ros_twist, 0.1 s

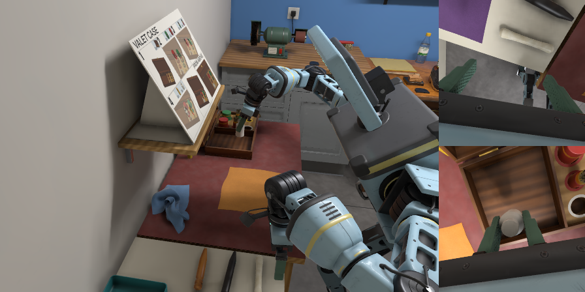R 512 -387 110, 33 -7 -94, -20 -98 0, 34. L 417 322 130, -1 1 -100, 0 -100 -1, 110. Base. Camera 536 939 818, 4 -85 -52, -100 -6 2

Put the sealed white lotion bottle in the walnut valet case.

right_twist: {linear: {x: -0.058, y: -0.219, z: -0.002}, angular: {x: 0.03, y: 0.00, z: -0.13}}
right_gripper: {position: 0.024}
left_twist: {linear: {x: 0.000, y: 0.000, z: 0.000}, angular: {x: 0.00, y: 0.00, z: 0.00}}
left_gripper: {position: 0.110}
cmd_vel: {linear: {x: 0.000, y: 0.000}, angular: {z: 0.00}}
